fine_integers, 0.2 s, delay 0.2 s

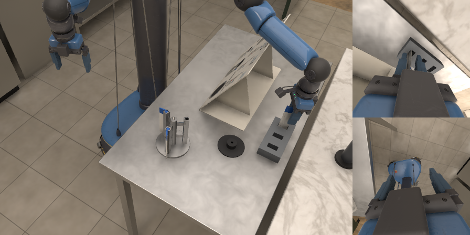R 426 -176 201, 0 0 -100, 0 -100 0, 94. L 458 603 87, 0 -4 -100, 100 4 0, 26. Base. Camera 1229 249 934, -64 -5 -76, -11 99 3
42592,-17556,20136,31416,0,-5,9400,45758,60259,8721,21521,22478,-379,2551,0,0,0

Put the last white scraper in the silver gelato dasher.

42603,-17542,20137,31416,1,-3,9400,45739,60245,8720,21521,22477,-387,0,1,5,0
